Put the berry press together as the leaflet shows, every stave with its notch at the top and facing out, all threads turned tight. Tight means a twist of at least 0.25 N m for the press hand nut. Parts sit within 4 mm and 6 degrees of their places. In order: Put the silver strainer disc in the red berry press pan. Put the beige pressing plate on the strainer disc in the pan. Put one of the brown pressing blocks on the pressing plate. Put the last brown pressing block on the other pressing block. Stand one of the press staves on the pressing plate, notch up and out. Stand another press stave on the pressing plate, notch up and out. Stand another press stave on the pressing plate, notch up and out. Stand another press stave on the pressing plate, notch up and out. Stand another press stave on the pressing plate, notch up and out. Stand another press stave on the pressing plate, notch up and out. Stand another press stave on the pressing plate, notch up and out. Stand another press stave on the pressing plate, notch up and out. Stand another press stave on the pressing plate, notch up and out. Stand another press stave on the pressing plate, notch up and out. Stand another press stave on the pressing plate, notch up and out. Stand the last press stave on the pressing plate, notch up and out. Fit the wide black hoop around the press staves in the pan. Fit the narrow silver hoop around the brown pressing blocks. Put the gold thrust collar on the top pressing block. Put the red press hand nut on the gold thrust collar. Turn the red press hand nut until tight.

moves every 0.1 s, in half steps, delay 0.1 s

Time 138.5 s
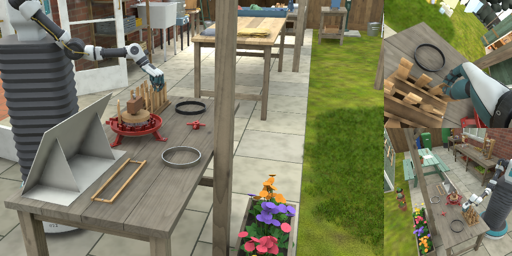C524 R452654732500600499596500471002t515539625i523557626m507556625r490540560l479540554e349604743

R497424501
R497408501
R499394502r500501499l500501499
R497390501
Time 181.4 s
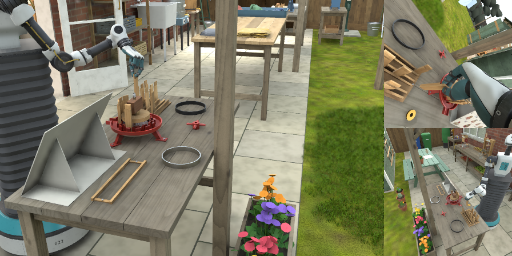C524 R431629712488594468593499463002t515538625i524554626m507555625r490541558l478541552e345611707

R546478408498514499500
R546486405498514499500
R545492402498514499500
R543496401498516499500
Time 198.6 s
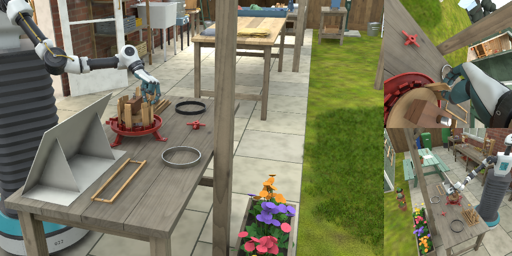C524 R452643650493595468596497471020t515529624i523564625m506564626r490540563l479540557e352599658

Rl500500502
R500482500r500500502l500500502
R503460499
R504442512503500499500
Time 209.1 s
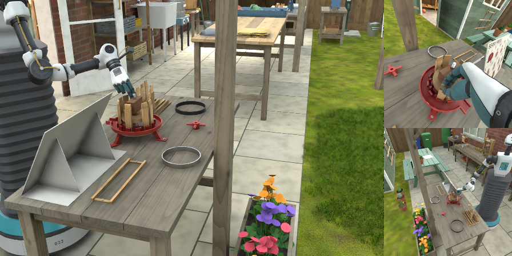C524 R430642671537593506524497403002t515537625i524554626m506554626r490542557l478541552e333612660

R498494506t500497500i500503500m500503500
R499476504t500495499i500506500m500505499
R500454507t500493499i500507499m500508499r500500503l500499503
R500440524499494502500t500497500i500505500m500506500r500500504
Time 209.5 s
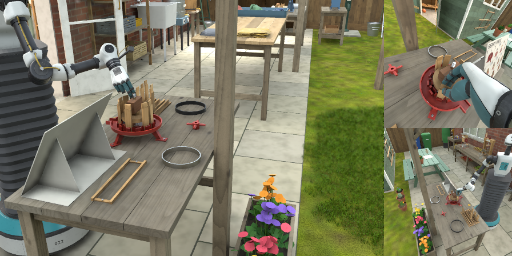C524 R430641672537593506524497403008t515534625i524557626m506557626r490542557l478541552e333611661

R500442549499486504500m500503500r500499503
R503464577497478508500r500500502l500500502
R505494598496472509500t500501500r500498504
R506512608495468511500l500500502
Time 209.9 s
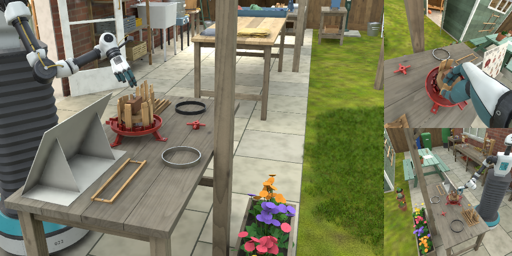C524 R430631683532594509535497406016t515531625i524562626m506562625r490542561l478540556e337614673

R506514608495468511500r500498503
R506514608495468511500r500500502l501500502
R505514605495468511500r500500502
R505514605495466511500
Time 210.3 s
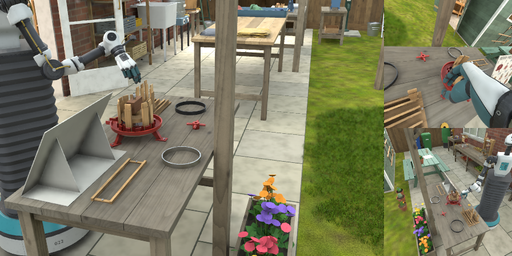C524 R431634703523597512553497416016t515531625i524562626m506562625r490540565l478540557e337617690

R504514607494466508500l500499501
R504514607494468508500
R504514604492468509500
R504514607492468509500l501500501
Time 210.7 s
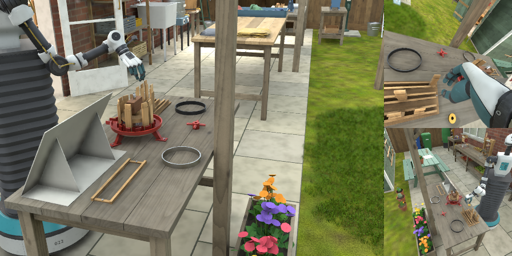C524 R432639728512599511574499433016t515531625i524562626m506562625r490540566l478539559e337614712

R503514609491466506500
R504512607491468506500
R504514604491468506500
R504514604491468506500
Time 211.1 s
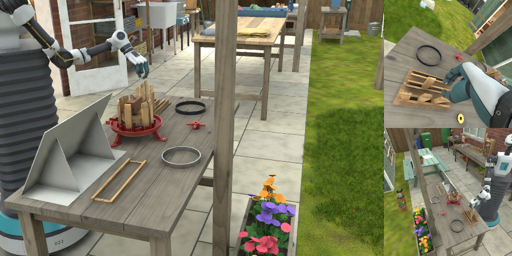C524 R433642748505600506587499450016t515531625i524562626m506562625r490540566l479539560e338609723

R501516600492470504500
R501520573493478503500
R498526542496486502500
R498518518
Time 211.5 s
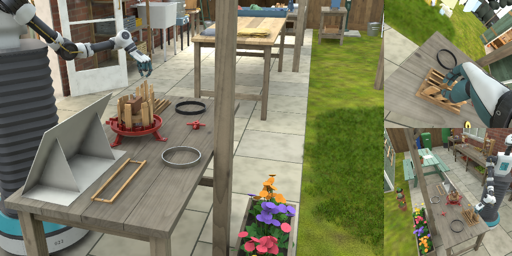C524 R434647768500600500595500470016t515531625i524562626m506562625r490540566l479539560e341601734

hold
R497496501
R497496501
hold
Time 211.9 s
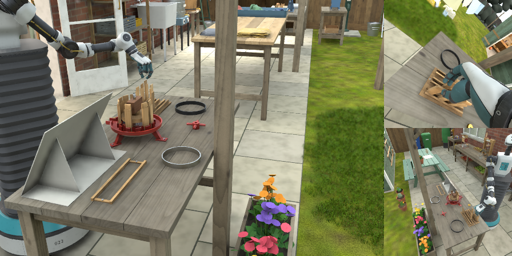C524 R434649769499600500596500471016t515531625i524562626m506562625r490540566l479539560e341601735

hold
R497510501501500498500t500498500i500502500m500502500
R497524501
R496530499
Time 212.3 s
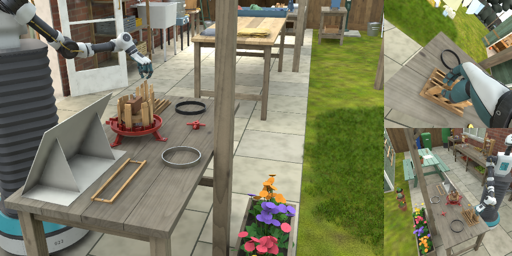C524 R434651770500600500596500471017t515531625i524563626m507563625r490540566l479539560e341601734

R497524501
R497514501
hold
hold
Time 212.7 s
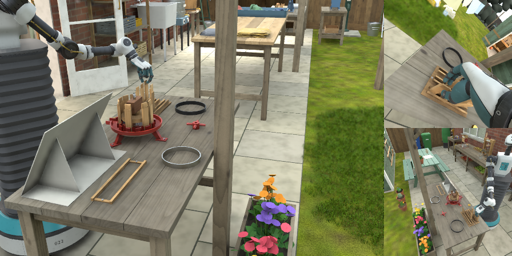C524 R434655769500600500596500471020t515529625i524564626m507564625r490540566l479539560e342601734

hold
Rt500506500i500493500m500495500
hold
Rt500506500i500493500m500495500
Rt500506500i499493500m500494500
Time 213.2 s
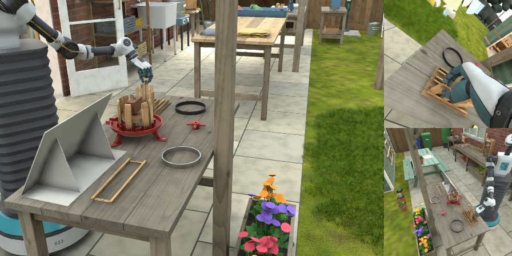C524 R434655769500600500596500471010t515534625i524558626m507560626r490540566l479539560e341601734

Rt500505500i500493500m500495500
Rt500505500m500494500
Rt500502499m500499499
Rt501508497i498495498m500498498r500500499l500500499
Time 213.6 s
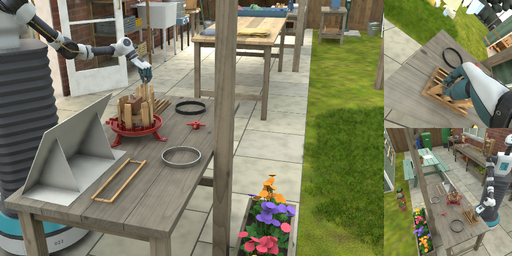C524 R434655769500600500596500471003t515537626i525554627m507555626r490540566l479539560e341601734

Rt501510496i498494498m499497498r500500497l500500497
Ri498495498
R497482501r500500497
R497460501r500500497l501501498
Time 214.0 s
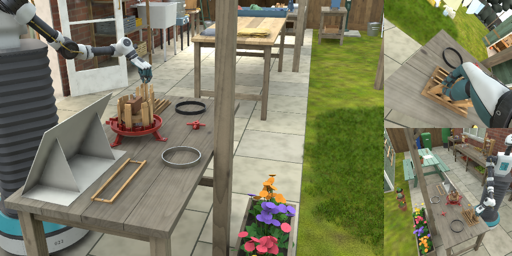C524 R434655769500600500596500471002t515537624i524553627m506555625r490540564l479539557e341601734

R497432501
R497410501i499494498r500500497l501501498
R497394501r500500497l500500498
R497384501
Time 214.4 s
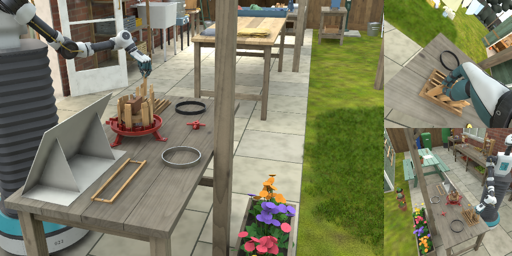C524 R434641769500600501596500471002t514538624i524553626m506555626r490540561l479540555e341600736

R499382494500498500500r500501498l500500498
R500382486500496500500
R504396462500488500500
R509418431498480499500r500501499l500501499
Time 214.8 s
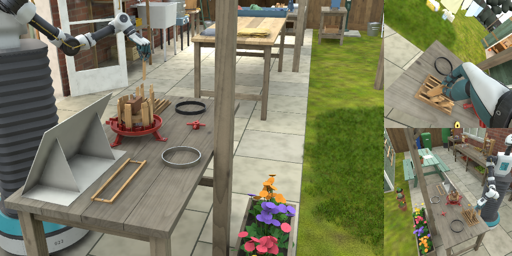C524 R434620768500600501596500473002t514537624i524553626m506555626r490540559l479540553e343597738

R511448406498474499500
R514474391500468500500
R516490388500466500500
R518494386498466499500
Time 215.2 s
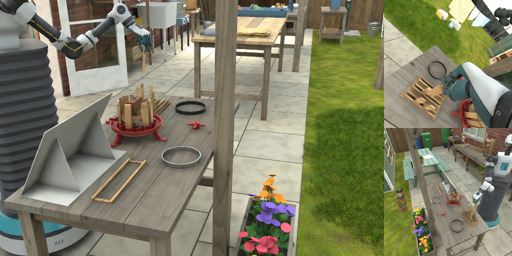C524 R437608750501600501600499490002t514537624i524553626m506555626r490541558l478541552e349601726

R515496389499466497500
R515496386501466498500
R514496388501466498500
R516496385501466498500
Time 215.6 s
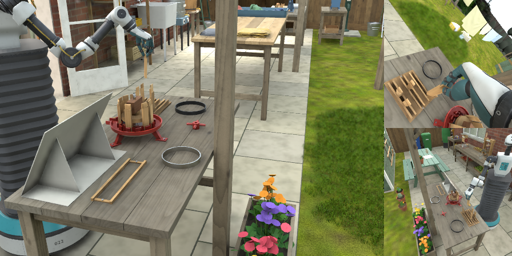C524 R442608723502600501598498519002t514537624i524553626m506555626r490541558l478541552e357604687

R514498388500466500500
R514496391502466501500
R514496391503468499500
R515496389503468499500
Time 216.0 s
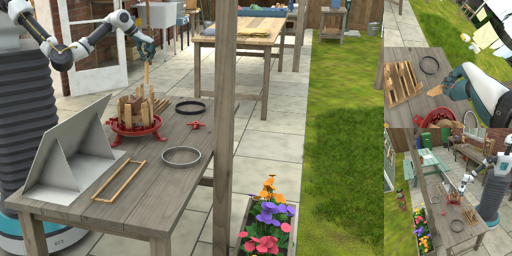C524 R445608699502600501591498542002t514537624i524553626m506555626r490541558l478541552e357588649

R516496388501466498500t502508498r500501499
R518494386501466498500
R516510399501472498500
R510546429503480499500
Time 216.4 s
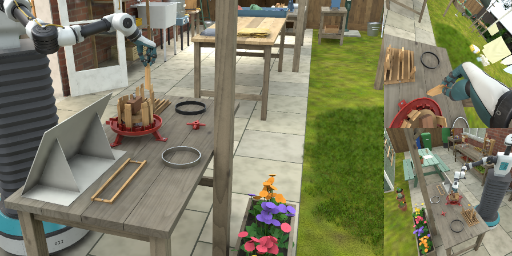C524 R449609676502600502578497563002t515537625i524553626m506555626r490542557l478541552e355563630

R504580459503488499500
R497598483
R493590493
R491568496
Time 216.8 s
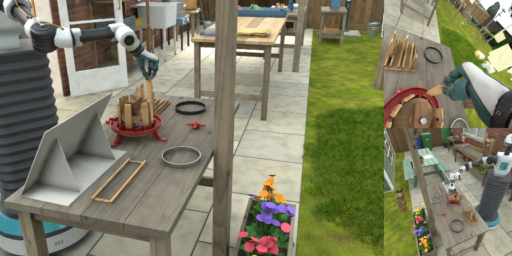C524 R450626668502600504573496568002t515537625i524553626m506555626r490542557l478541552e354573634

R491544496
hold
hold
R496496502
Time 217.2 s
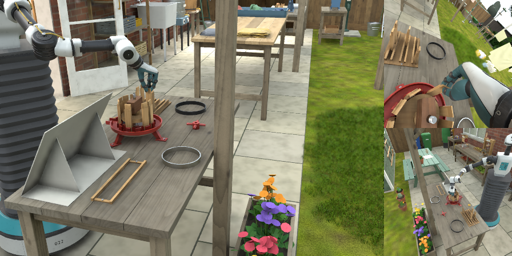C524 R449634667502600504573496568002t515537625i524553626m506555626r490542557l478541552e353577635

hold
hold
hold
R498494503498504499500
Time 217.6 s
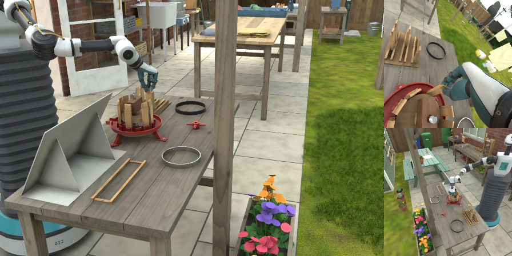C524 R449634667502600503573496568002t515537625i524553626m506555626r490542557l478541552e353577635

R499494504497510498500
R497494505497512498500
R497494505498512496500
R498496503499510497500
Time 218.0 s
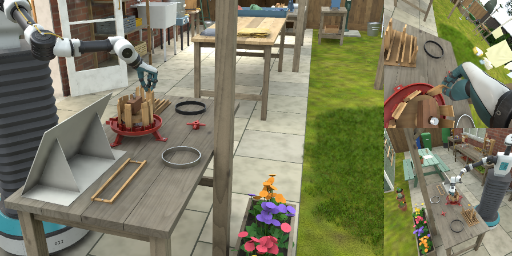C524 R449634667504600502577496564002t515537625i524553626m506555626r490542557l478541552e352577634

R498500503498506499500
hold
hold
hold
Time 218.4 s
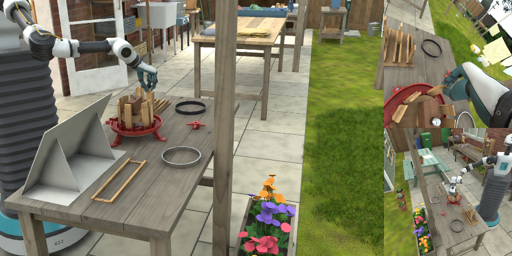C524 R449634668505600501579496561002t515537625i524553626m506555626r490542557l478541552e351577633

hold
hold
R496498499501502498500
R492500497
R492502497
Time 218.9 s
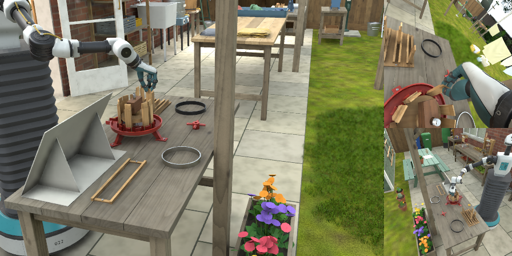C524 R449634667505600501580495560002t515537625i524553626m506555626r490542557l478541552e350576632

R496506499
R497508501
R499508502
R499512502
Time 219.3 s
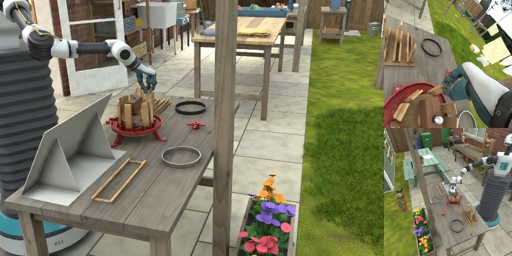C524 R448636667505600501580495560002t515537625i524553626m506555626r490542557l478541552e350578633

R498518503
R496524502
R499524502
R499516502
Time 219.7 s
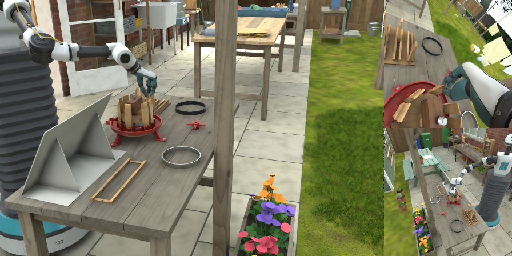C524 R448641667505600501580495560002t515537625i524553626m506555626r490542557l478541552e349582636

hold
hold
Rt502507498i498495498
R499498502t501502499i499498499m500499499
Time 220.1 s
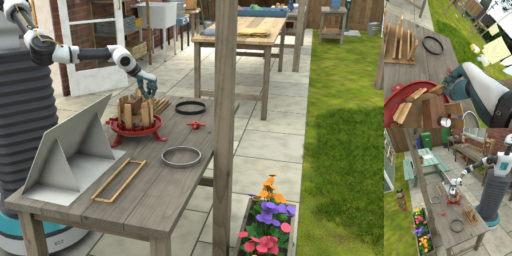C524 R448642667505600501580495560002t515537625i524553626m506555625r490542557l478541552e349583636

R501498503t500499500i500501500m500501500
R499494504t500497500i500503500m500504500
R499474504t500495500i500506500m500506500
R500450507t500493500i500511500m500507500r500499504l500500502
R498436530500506500500t500497500i500507500m500503500l500500503
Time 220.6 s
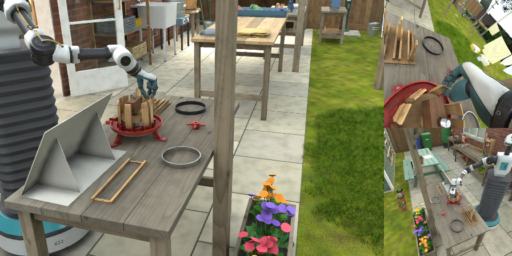C524 R449640667505600501580495560010t514533625i524557626m506560625r490542557l478541552e350580635

R495440557502514501500l500498505
R490464585502520501500r500498504l500499503
R486490605499526502500t501501500i500499499l500500502
R486506616499528502500r500499503l500500502
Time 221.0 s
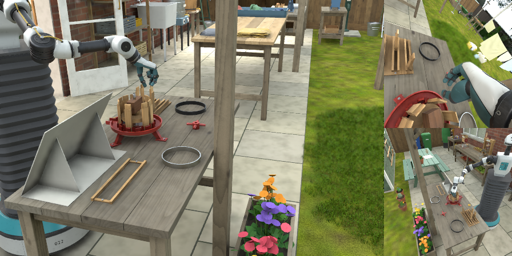C524 R448631677505600501585495553016t514531625i524563626m506562625r490541561l478540556e350582636

R486504619499530502500r500500502
R486506616499528502500r500501502l501499503
R486504616500528500500l501499502
R485506611500528500500
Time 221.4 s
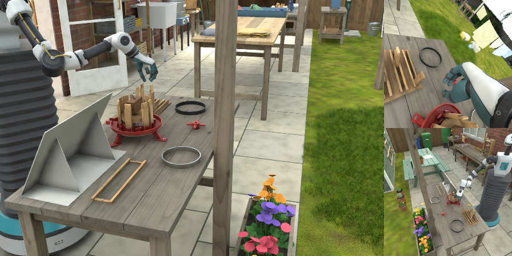C524 R445632704503600500595497532015t515531625i524562625m506562625r490540565l478540559e349607669

R484506612499528502500
R485506614499528502500
R485504614499528502500
R485504614502530501500
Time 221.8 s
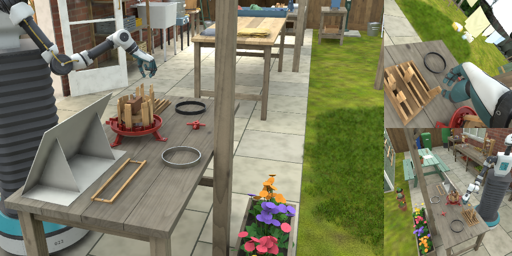C524 R442634728502600500599498512015t515531625i524562625m506562625r490540566l479539560e346612701

R484504612500530500500
R482504614500528500500
R484504612500528500500
R485504611502528501500
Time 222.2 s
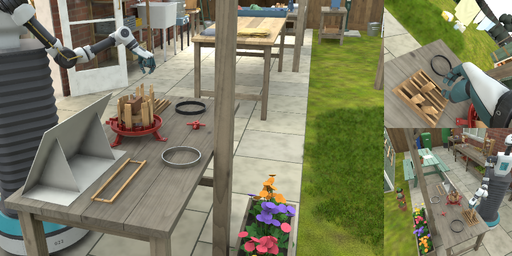C524 R439636752501600500600499490015t515531625i524562625m506562625r490540566l479539560e343606724

R484504608502526501500
R486502587500522500500
R489502563500516500500
R493500532
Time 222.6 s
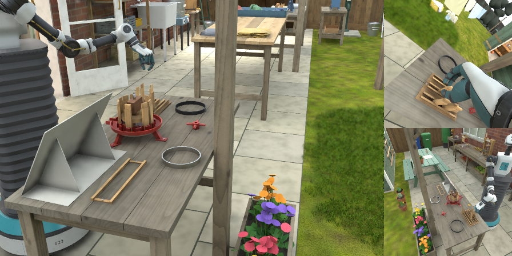C524 R436637772500600500596500473015t515531625i524562625m506562625r490540566l479539560e344597738

hold
hold
R496498499500500500500
R497496501
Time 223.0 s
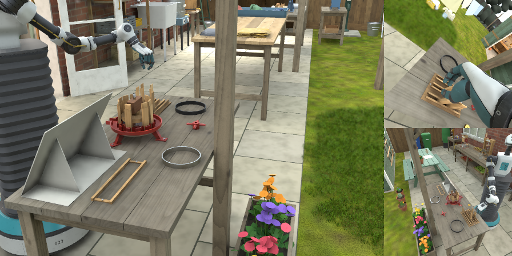C524 R436637774500600500596500471015t515531625i524562625m506562625r490540566l479539560e344596739

B500498500
B498491500
R498498499 B495480500
B492469500
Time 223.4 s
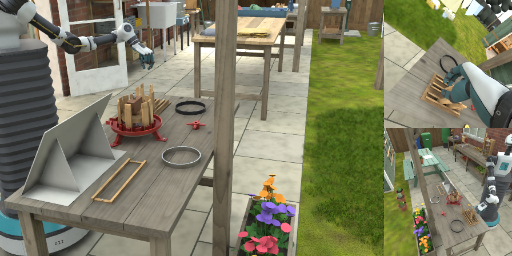C524 R436637773500600500596500471015t515531625i524562625m506562625r490540566l479539560e345596735

B491462501
B490460501
B491463501
B492471500
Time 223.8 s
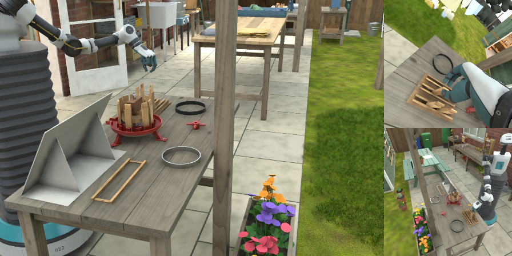C524 R441637758500600500596500471015t515531625i524562625m506562625r490540566l479539560e349596723

B495481500
hold
hold
hold
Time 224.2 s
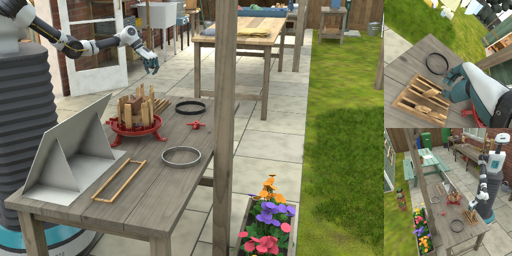C524 R444637750500600500596500471015t515531625i524562625m506562625r490540566l479539560e352595715

hold
hold
hold
hold
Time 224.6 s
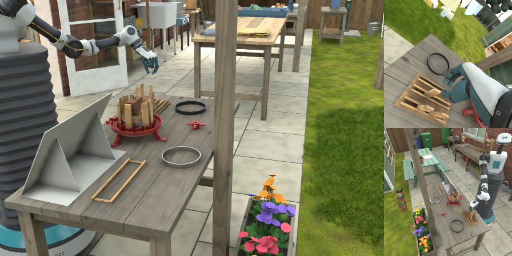C524 R444637751500600500596500471015t515531625i524562625m506562625r490540566l479539560e352596715

hold
hold
R496500502
R497520498
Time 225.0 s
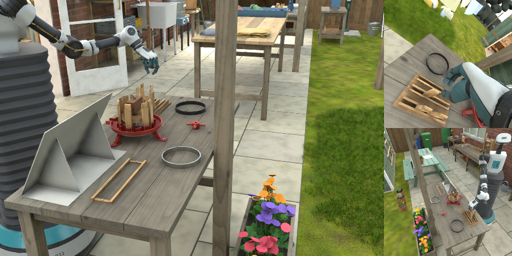C524 R444637751500600500596500471015t515531625i524562625m506562625r490540566l479539560e352596715

R495544494
R496552495
R497548498
R498528499
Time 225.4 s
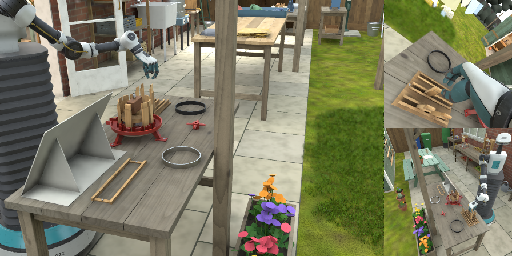C524 R444647750500600500596500471015t515531625i524562625m506562625r490540566l479539560e352597713

R497508501
hold
hold
hold
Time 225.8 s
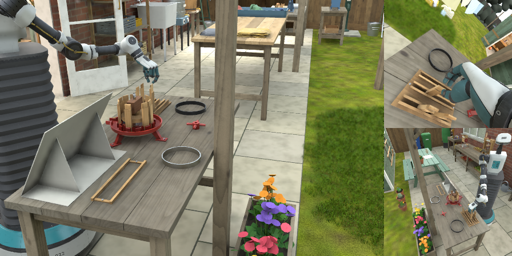C524 R444649750500600500596500471015t515531625i524562625m506562625r490540566l479539560e352597713

hold
hold
R497498498
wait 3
R498508503t500498500i500503500m500503500
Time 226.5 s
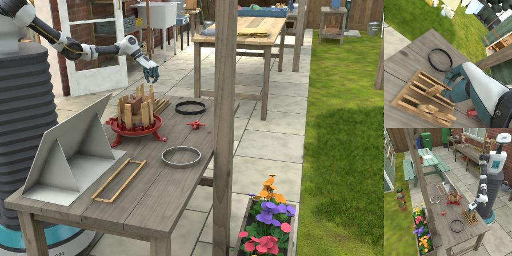C524 R444650750500600500596500471015t515531625i524562625m506562625r490540566l479539560e352597713

R497522505
R496528502
R497524501
R497512501
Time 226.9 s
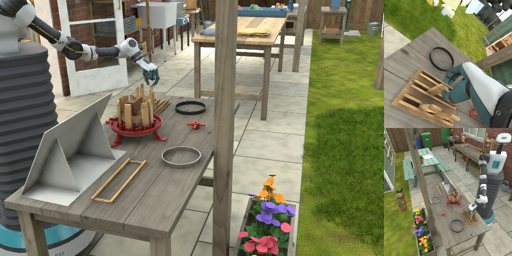C524 R444655750500600500596500471020t515530625i524564625m506565625r490540566l479539560e353597713

R496502502500500500500
hold
R497496501
Rt500507500i500496500m500495500
hold
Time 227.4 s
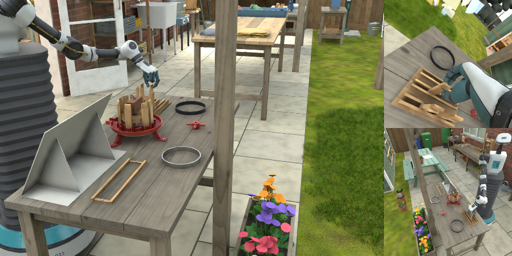C524 R444656750500600500596500471020t515530625i524565625m506565625r490540566l479539560e353597713

Ri500496500m500495500
Rt500506500i500496500m500495500
Rt500505500i500496500m500495500
Rt500505500i500495500m500495500
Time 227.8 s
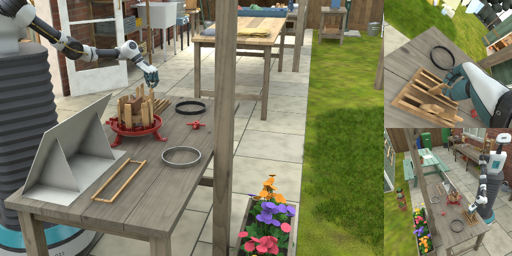C524 R444656750500600500596500471006t515537625i524559625m506558626r490540566l479539560e353597713

Rt500502499i500495500m500499499
Rt500504499i499500500m500499499
Rt500509497i499499499m500497498r500500499l500500499
Rt501511497i499499499m500495499r500500497l500500497
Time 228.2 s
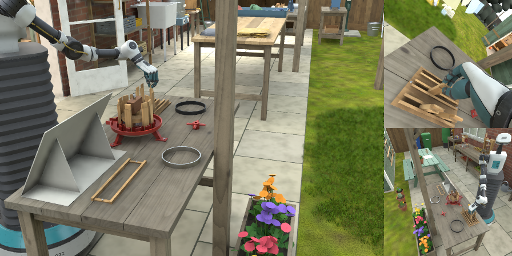C524 R444656750500600500596500471004t515538625i524557626m506557625r490540566l479539560e353597713

Ri499497498m500495498
Rt501508497i499496498r500500497
Rr500500497l501501498
Rl501501498
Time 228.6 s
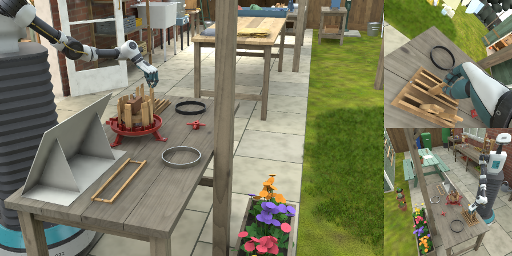C524 R444656750500600500596500471002t515540625i523558625m506556625r491540561l479540556e353597713

R499492502i500497499r499500497l501501498
R497472501l500500498
R497446501
R498422496500498500500r500501498l500500498
R500408486498492499500
